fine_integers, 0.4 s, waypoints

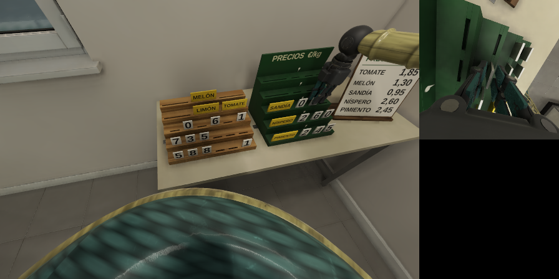R 819 -264 155, -1 0 -100, -86 -50 0, 20. Base. Head 18 53. Camera 121 22 602, 57 19 -80, 31 -95 0
81887,-26387,15527,27212,-15663,-108,1999,0,0,0,3146,9242

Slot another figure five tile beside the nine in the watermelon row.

81797,-26226,17836,27211,-15658,-91,2000,-4,1,1,3157,9226
